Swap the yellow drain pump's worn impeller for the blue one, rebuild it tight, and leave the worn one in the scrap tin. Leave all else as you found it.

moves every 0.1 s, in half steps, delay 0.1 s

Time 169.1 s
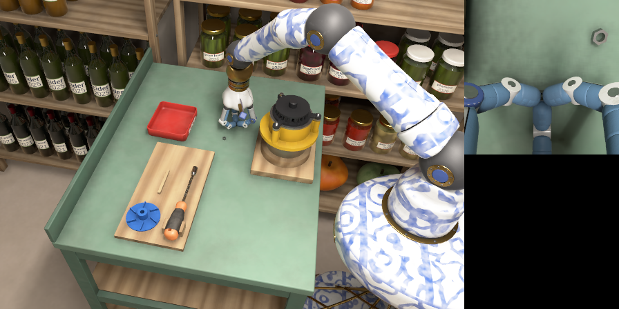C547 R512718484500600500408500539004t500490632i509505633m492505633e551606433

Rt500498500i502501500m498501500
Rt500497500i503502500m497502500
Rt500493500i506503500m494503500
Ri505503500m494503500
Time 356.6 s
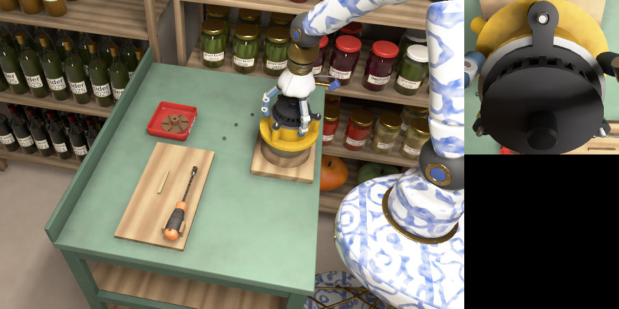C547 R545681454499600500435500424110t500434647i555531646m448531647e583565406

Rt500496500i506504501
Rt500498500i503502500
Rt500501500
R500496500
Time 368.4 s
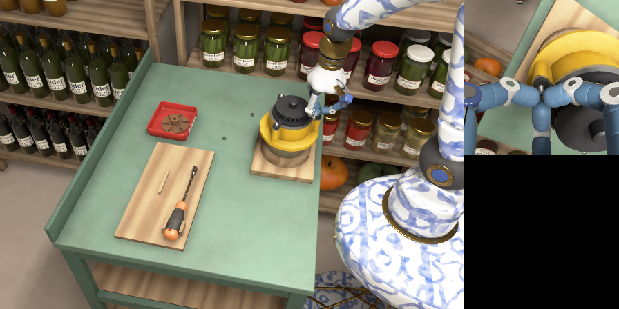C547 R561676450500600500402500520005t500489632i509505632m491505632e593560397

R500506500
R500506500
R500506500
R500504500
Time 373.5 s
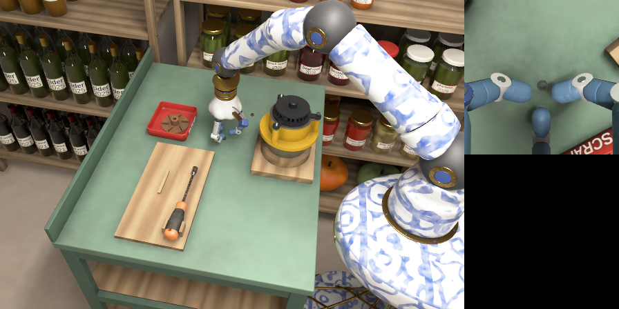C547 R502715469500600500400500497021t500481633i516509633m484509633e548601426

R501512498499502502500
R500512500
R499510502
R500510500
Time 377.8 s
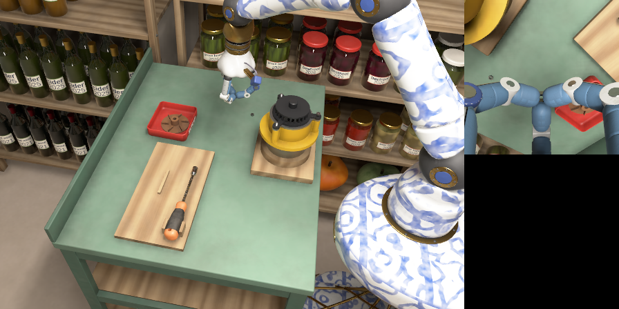C547 R510670462499600500400499503005t500489632i509505632m491505632e565575411

R568452439498514499500
R578478429501516498500
R582498428500518497500
R573518436498516499500
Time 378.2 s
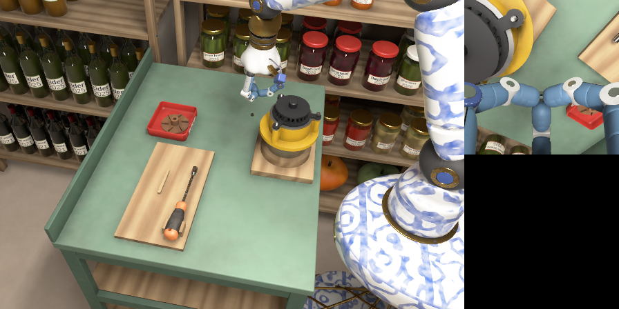C547 R526664448500600501401499514005t500489632i509505632m491505632e580564399

R557532449498512499500
R534534471
R514528489
R503518497498502499500
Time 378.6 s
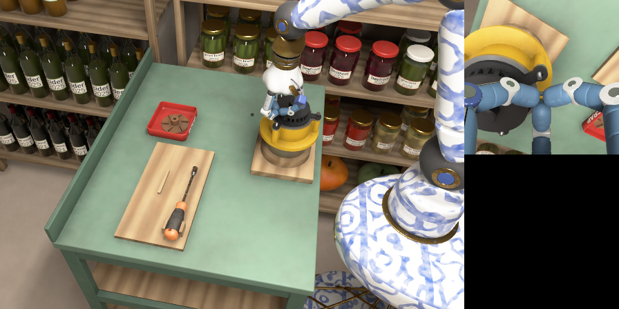C547 R534670441500600501402500520005t500489632i509505632m491505632e584562396

hold
R500500500500500500500i497497498m503498498
hold
hold
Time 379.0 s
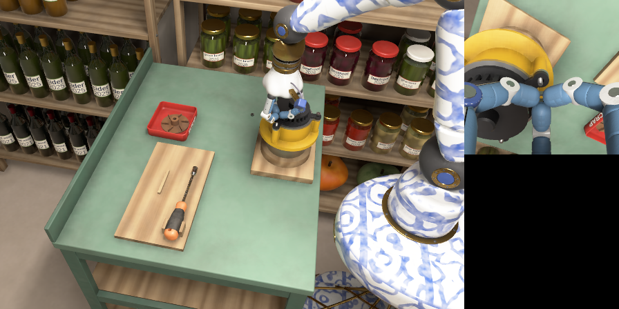C547 R534671441500600500402500520005t500489632i509505632m491505632e584562396

R500504500
R500510500
R502512501
R500512503
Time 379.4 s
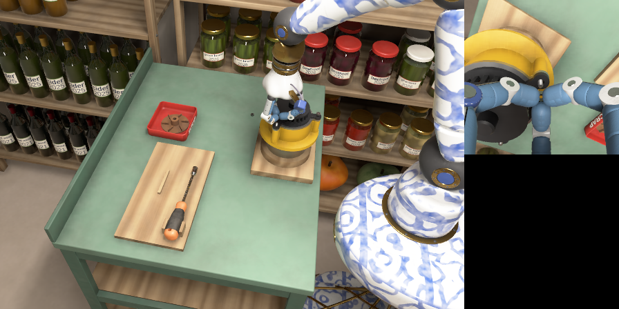C547 R534673441500600500402500520005t500489632i509505632m491505632e583562397

R500510503
R500510500
R500512500
R500510500
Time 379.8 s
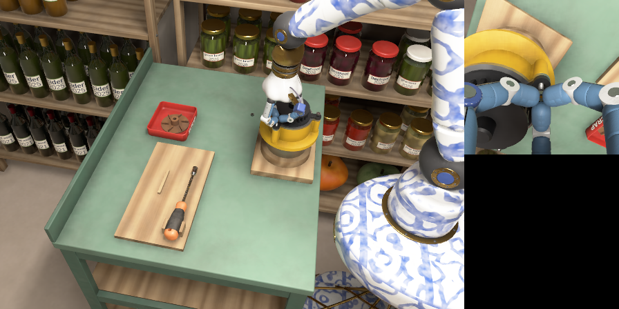C547 R534675441500600500402500520005t500489632i509505632m491505632e582563398

R500508500
R500506500
R500506500
R500506500
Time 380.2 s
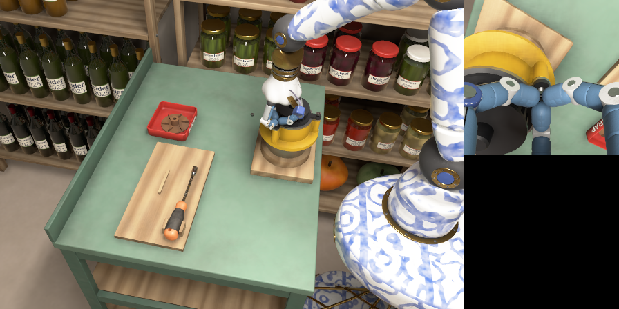C547 R534677441500600500402500520005t500489632i509505632m491505632e581563398

R500508500
R500500500
hold
hold
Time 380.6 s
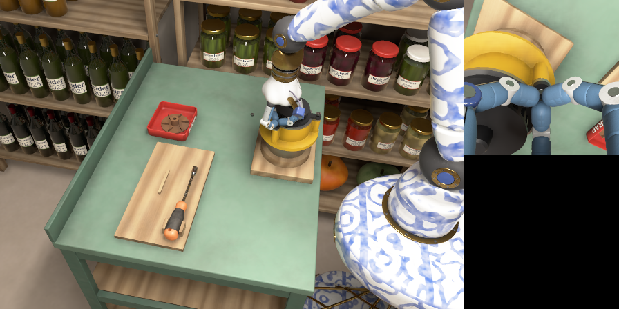C547 R534677441500600500402500520006t500488632i510505632m491505632e581563398

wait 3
Ri498498498m502498499
Rt500501499i499499499m501499499
Rt500499500i501500500m499500500
Ri501501500m499501500
Rt500498500i502501500m498501500
Rt500497500i503502500m497502500
Rt500494500i506504500m494504500
Rm494504501
Rt500497501i504503501
hold
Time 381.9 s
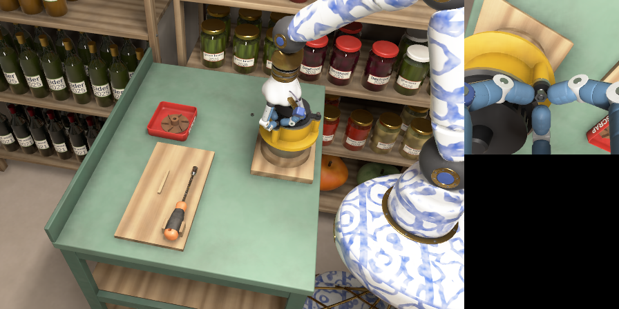C547 R534677441500600500402500520018t500482632i515508632m485508632e581563398

R500498500
R500490500
R500478500
R500456503
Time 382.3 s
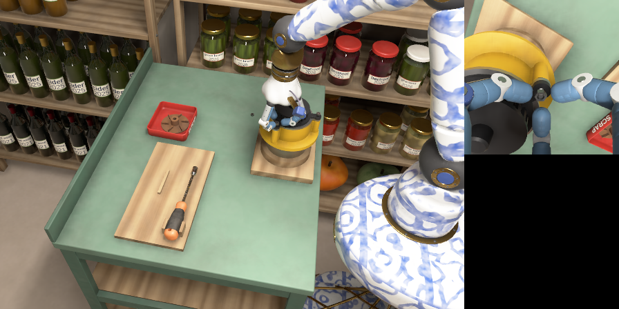C547 R534676441500600500402500520021t500482633i516509633m484509633e582563397

R500434510500498500500
R493442541500492500500
R487466577498484499500
R481488603498480499500
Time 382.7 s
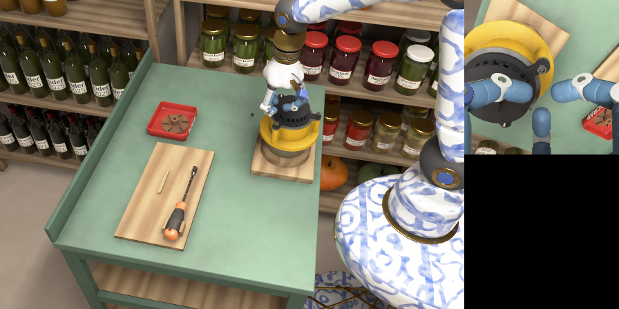C547 R533664447500600500401500516021t500482633i516509633m484509633e583563399

R480496610500478500500
R483500607502478501500
R483502607502478501500
R482516604502478501500
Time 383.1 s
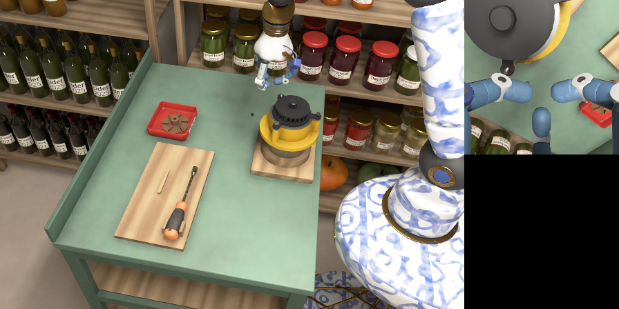C547 R529663469500600499400500500021t500482633i516509633m484509633e574571412

R483532597502480501500
R485560575503486500500
R490588551503490500500
R493606531502494501500
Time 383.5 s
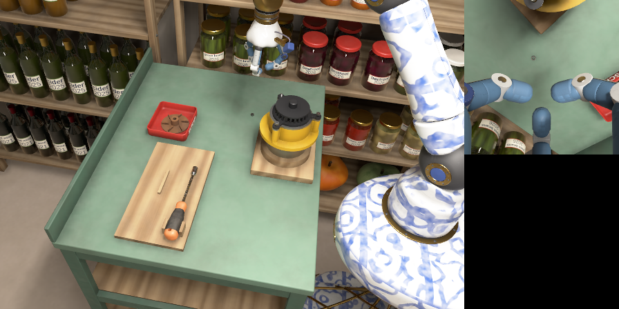C547 R526673488501600499401501488021t500482633i516509633m484509633e567582426

R495610522502496501500
R496612517502496501500
R495610516502496501500
R496602515502496501500
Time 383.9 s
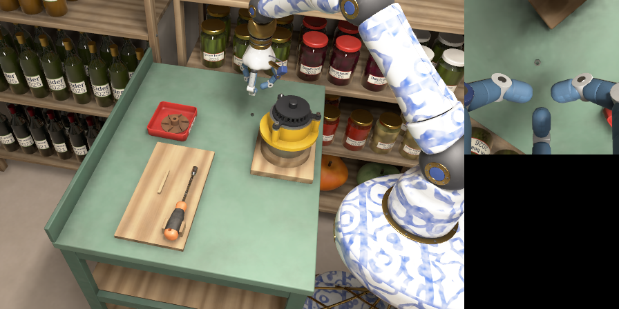C547 R525696492501600499401501484021t500482633i516509633m484509633e563594435

R499588514
R498566512502498501500
R499542507
R499520502
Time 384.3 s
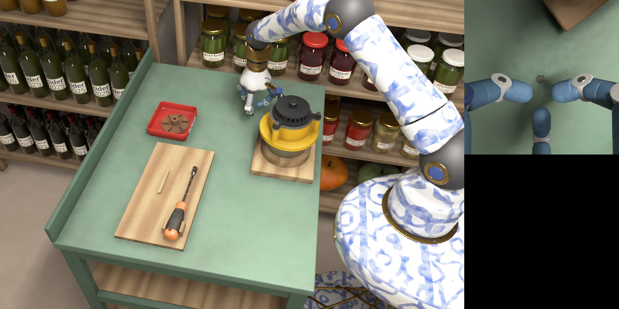C547 R524713495500600499402500482021t500482633i516509633m484509633e560603440

hold
hold
hold
R500502500
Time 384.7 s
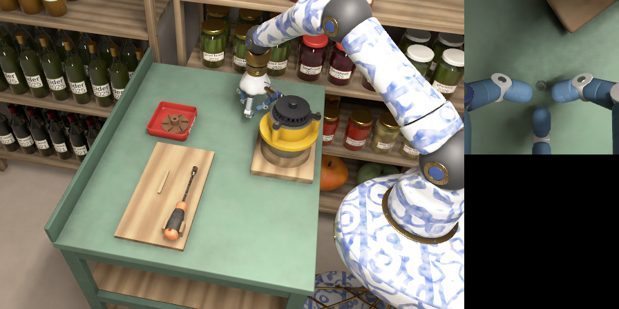C547 R524714495500600500402500482021t500482633i516509633m484509633e560604440

R500506500
R499510502
R499510502
R500510500
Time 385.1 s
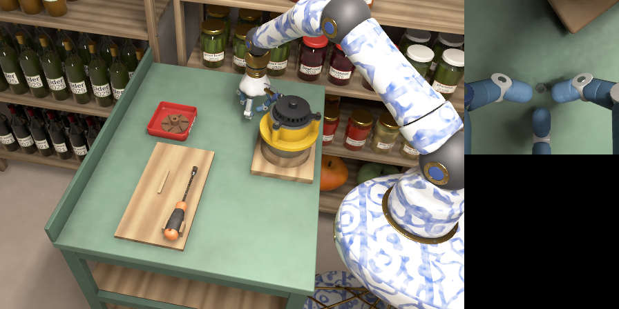C547 R524716495500600500402500482021t500482633i516509633m484509633e560605440

R500512500
R500512500
R500510500
R501508498
